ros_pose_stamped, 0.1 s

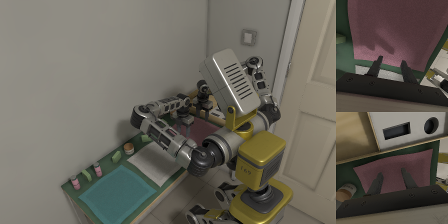R 411 -166 52, 0 0 -100, -99 -16 0, 50. L 382 11 52, 0 0 -100, -99 -16 0, 50. Base. Camera -398 681 886, 67 -49 -56, -62 -78 -6
right_pose: {position: {x: 0.4110, y: -0.1661, z: 0.0521}, orientation: {x: 0.761, y: -0.649, z: -0.001, w: 0.000}}
right_gripper: {position: 0.0500}
left_pose: {position: {x: 0.3817, y: 0.0111, z: 0.0520}, orientation: {x: -0.761, y: 0.649, z: 0.001, w: 0.000}}
left_gripper: {position: 0.0502}
base: {forward: 0.0000, left: 0.0000, turn_left: 0.000}

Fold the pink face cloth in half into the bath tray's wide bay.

right_pose: {position: {x: 0.4110, y: -0.1661, z: 0.0501}, orientation: {x: 0.761, y: -0.649, z: -0.001, w: 0.000}}
left_pose: {position: {x: 0.3817, y: 0.0111, z: 0.0500}, orientation: {x: -0.761, y: 0.649, z: 0.001, w: 0.000}}
